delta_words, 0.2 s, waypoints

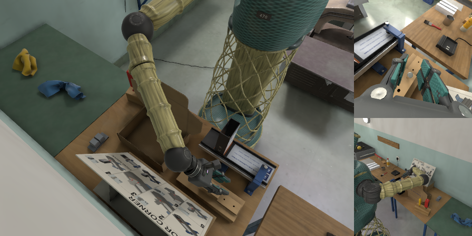R 163 826 231, 69 71 -17, -25 0 -97, 34. Base. Camera 988, 0 84 54, 100 0 0

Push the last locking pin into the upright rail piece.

R right 1 down 3 near 1 tipaway 0 open 1 B500500500
